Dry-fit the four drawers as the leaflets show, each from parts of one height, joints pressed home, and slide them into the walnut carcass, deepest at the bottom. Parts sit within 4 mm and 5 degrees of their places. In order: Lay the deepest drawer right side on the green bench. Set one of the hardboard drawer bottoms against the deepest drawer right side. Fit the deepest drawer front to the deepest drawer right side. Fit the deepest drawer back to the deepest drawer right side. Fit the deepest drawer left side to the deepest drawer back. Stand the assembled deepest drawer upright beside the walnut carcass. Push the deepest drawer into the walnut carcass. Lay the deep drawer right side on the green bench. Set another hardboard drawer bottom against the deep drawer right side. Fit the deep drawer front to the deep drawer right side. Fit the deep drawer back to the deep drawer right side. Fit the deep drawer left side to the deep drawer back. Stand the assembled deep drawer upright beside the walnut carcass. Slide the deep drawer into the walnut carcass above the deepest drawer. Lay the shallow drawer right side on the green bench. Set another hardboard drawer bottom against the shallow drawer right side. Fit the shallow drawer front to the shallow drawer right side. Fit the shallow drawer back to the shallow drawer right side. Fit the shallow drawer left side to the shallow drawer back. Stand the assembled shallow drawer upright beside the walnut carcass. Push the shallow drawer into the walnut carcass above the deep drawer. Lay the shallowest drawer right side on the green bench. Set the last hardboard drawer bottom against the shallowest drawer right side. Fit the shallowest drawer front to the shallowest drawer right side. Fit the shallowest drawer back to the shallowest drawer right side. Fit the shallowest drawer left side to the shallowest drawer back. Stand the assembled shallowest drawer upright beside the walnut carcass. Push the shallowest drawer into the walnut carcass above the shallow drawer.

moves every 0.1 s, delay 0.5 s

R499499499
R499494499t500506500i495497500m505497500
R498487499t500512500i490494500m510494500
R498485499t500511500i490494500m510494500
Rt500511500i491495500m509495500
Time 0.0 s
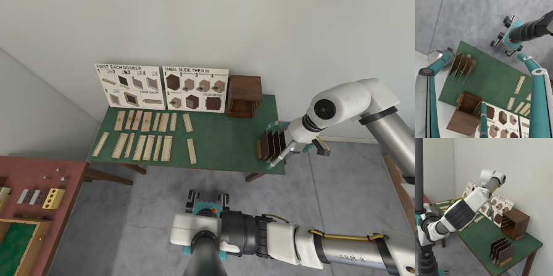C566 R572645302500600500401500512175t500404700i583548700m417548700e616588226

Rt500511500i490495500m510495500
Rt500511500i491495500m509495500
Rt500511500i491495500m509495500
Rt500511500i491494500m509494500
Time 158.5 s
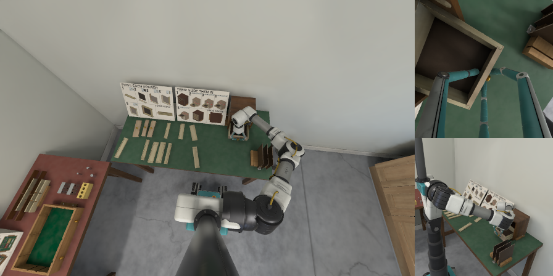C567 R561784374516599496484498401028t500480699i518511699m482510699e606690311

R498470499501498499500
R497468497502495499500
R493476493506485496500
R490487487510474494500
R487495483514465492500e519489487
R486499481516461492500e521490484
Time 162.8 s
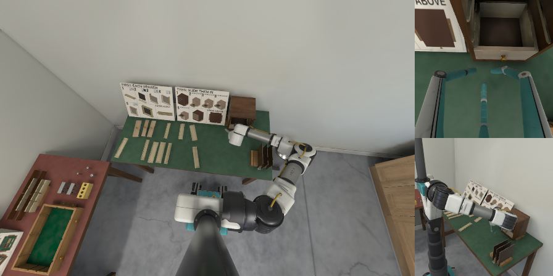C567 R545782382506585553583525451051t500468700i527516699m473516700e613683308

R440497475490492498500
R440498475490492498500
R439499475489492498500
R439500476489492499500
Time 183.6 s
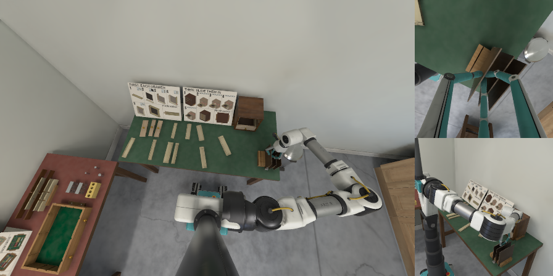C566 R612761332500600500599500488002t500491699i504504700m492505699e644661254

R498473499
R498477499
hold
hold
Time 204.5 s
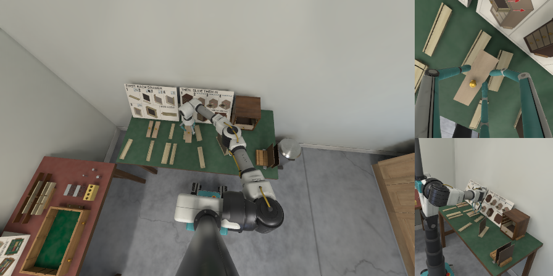C567 R465779388500600500600500498043t500458699i516513697m483513697e530684331

R519496465508474513500t500544487i483469488m516470489
R524494456509472517500i485467488
R529494448509473521500i487467489m514469489
R532494443508476523500t500544487i488467489m512469490
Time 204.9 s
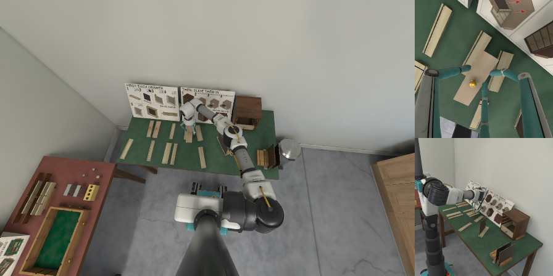C567 R467779388500600500600500499043t500458699i516513697m483513697e535684332

R534493441508481525500
R535494441508485526500
R535494441508490526500
R536494441508495525500
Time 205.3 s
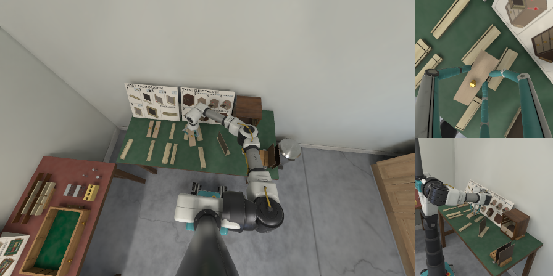C567 R473778377484598508595513527041t500459698i514513697m484513697e566687331

R538494443509499524500i489468490m511469490
R540493444510502523500
R542494446511506521500
R544493448513509519500
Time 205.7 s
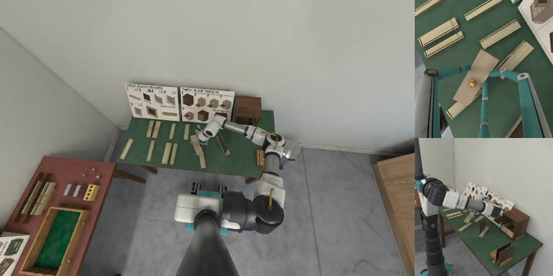C567 R482776359455589511580534550041t500459698i514513697m484512697e599694315

R548493454516512517500
R551492460519515514500
R548491469520515510500
R542491477520515505500
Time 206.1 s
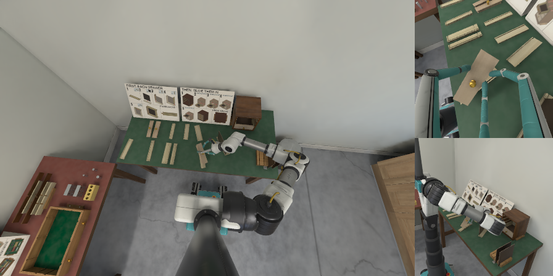C567 R493773341433571520568549555041t500458698i513513697m484512697e623697288

R536492485520514502500
R538493493523515500500
R545492501527516497500e503495467
R550492507531518494500e501500473
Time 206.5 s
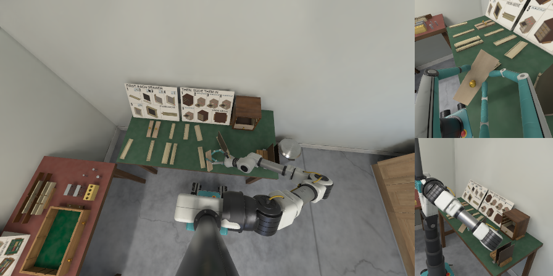C566 R510770328425552542566551555041t500458698i513513697m484512697e636692260

R552492511533519492500
R548494518532519491500
R543496526531518490500
R531500531524514492500
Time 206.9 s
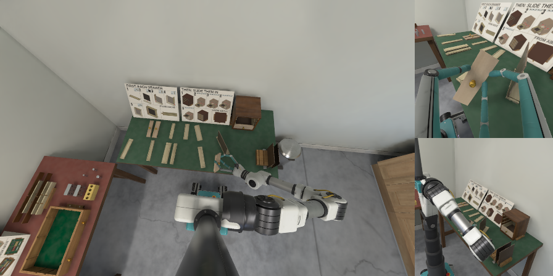C566 R524767326433537565574539554041t500458698i513513697m484512697e639690245

R517503532514509494500
R506503526506504497500
R500502516
Ri491468490m512470490
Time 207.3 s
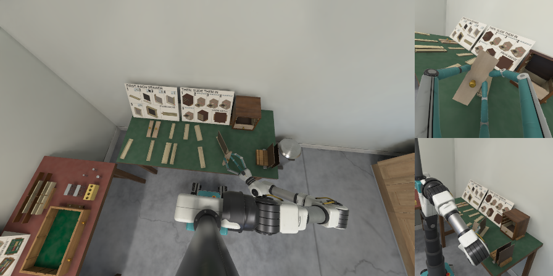C566 R543763332451514586587513547041t500458698i513513697m484512697e637695241

hold
hold
hold
hold
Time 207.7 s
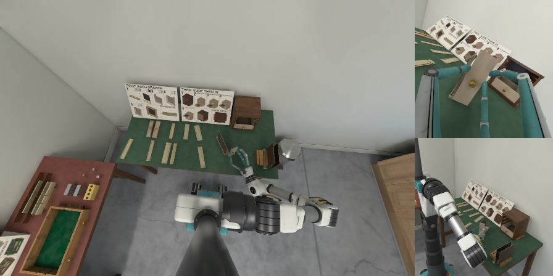C566 R550763342460501592592500540041t500458698i513513697m484512697e634701242

R498498499
R497498499
hold
hold
hold
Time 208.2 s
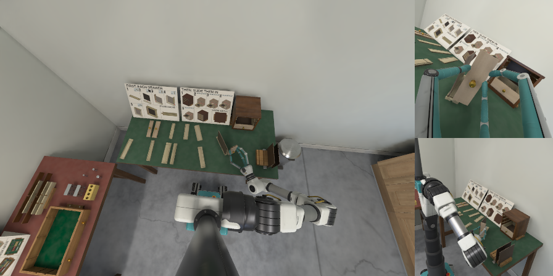C566 R550764343461501592592500539041t500458698i513513697m484512697e634702243

R492499496502501500500
R485498493503501500500
R480498493503501500500
R481498495503501499500
R486500499
R492503501
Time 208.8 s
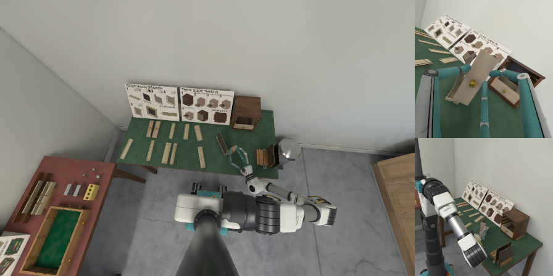C566 R549763343461501592592500539041t500458698i513513697m484512697e633702242

R496505502
R497507502
R497508502499500500500
R498508502
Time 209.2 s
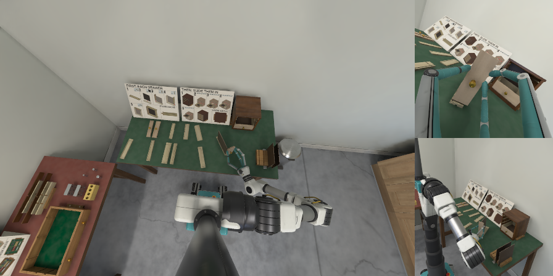C566 R544763342462498592592498538041t500458698i513513697m484512697e630707242

hold
R498502500
hold
hold
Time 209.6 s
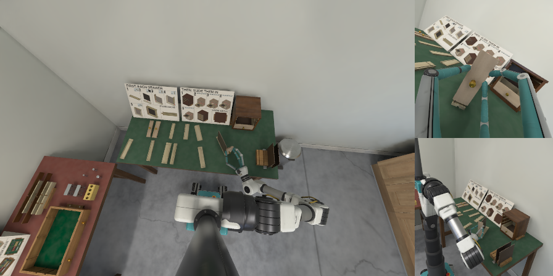C566 R542765342462498593593498538041t500458698i513513697m484512697e629709243

R499501499
R499503499500501500500
R499505499
R498505500t500546486i491469491
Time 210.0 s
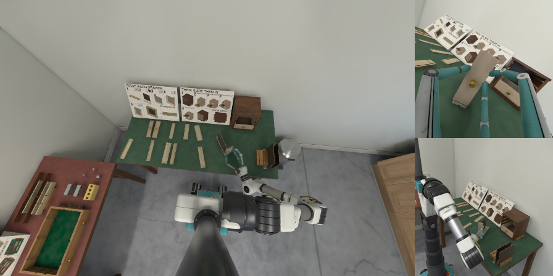C566 R542767343462499593593498538041t500458698i513512697m484512697e629710243

R498504501
R498504501
R498505502
R498505502
R498504502500500499500
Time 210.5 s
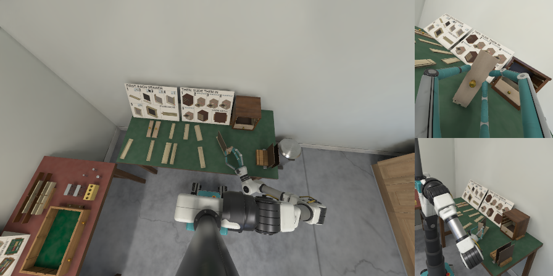C566 R542768343463499593593498537041t500458698i513512697m484512697e628711243

R499505501499500499500
R499505501
R499507500
R498508501499500499500
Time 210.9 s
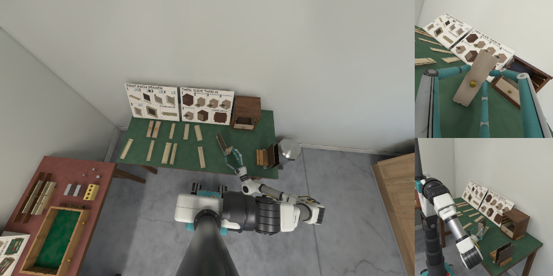C566 R542770344463499593593498537041t500458698i514512697m484512697e627712243

R498510501
R499512500i488469489m509470491
R499513500t500544489i466478482m531478483
R499514500
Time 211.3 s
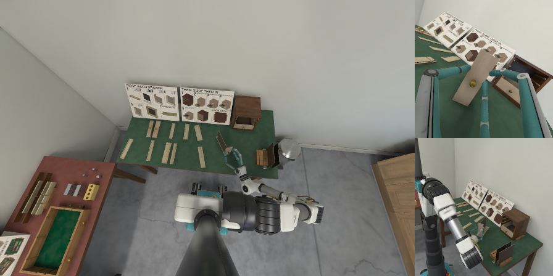C566 R542771344463499593593498537041t500458698i515512697m485512697e627713244

R499512500i471476484m524477485
R500511500i479476486m520477487
R500512500m519477487
R500513500
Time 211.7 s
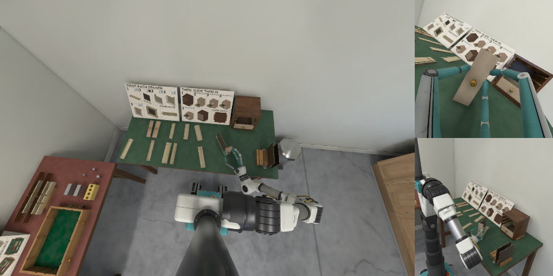C566 R542772345463498593593499537040t500458698i517512697m488512696e626714245

Ri477476486
hold
hold
R499500501500500500500
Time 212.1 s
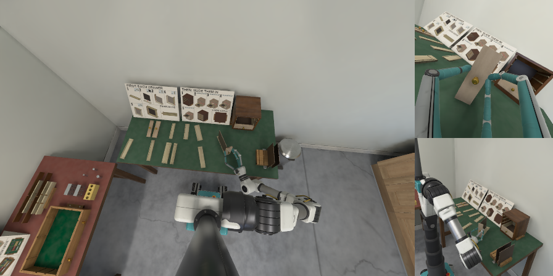C566 R542774345463498593593499537034t500460698i506514694m498514693e625715245

hold
hold
hold
R499499500500500500500
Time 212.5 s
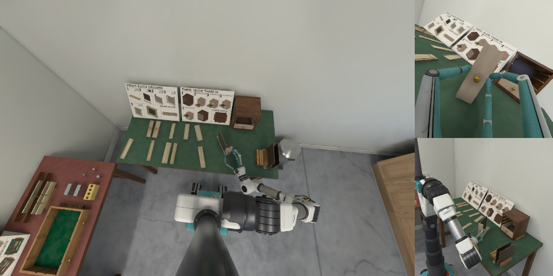C566 R542775345463498593593499537034t500460698i508515695m500515693e625716246

hold
hold
Ri477475486m515476489
R499499500500500500500i478475486
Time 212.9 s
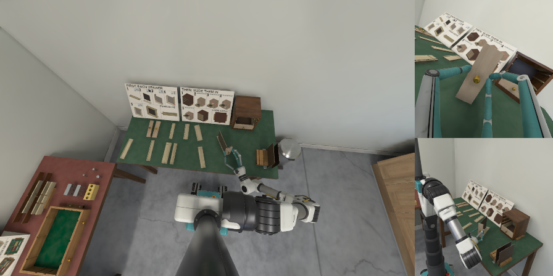C566 R541775345462498593593500538034t500460698i507515694m500515693e625716245

Rm514476488
hold
Ri479476486m513476488
hold
R499502500500500499500t500523495i490486493m507488494
R500507499499500497500t500502500i503499500m497499500
R501509499499501496500t500499500i505500501m495500501
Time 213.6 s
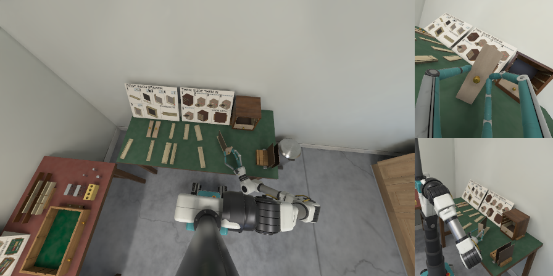C566 R541775344462498593593501538034t500461698i507515694m499515692e625715245

R501508499t500499500i504500501m494500501
Rt500499500m496500501
Rt500499500i501501500m498501500
Rt500493500i513504502m486504503
Rt500488501i523507504m474507505
Rt500491501i521505503m474506505
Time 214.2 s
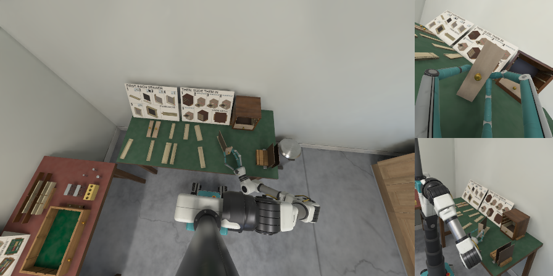C566 R542777344463500593593498537040t500457698i512516695m495516693e624716244

Rt500498501i512502502m483503503
Rt500504500i505500501
Rt500505500
R500494496t500505500m498499500
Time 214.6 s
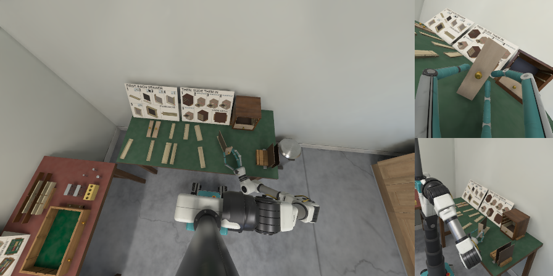C566 R542778344463500593593498537062t500449699i526520698m479520696e624716244

R502484488501500501500t500504500m499499500
R502477476499498502500t500504500
R498479463492494503500t500503500
R491485456484488504500
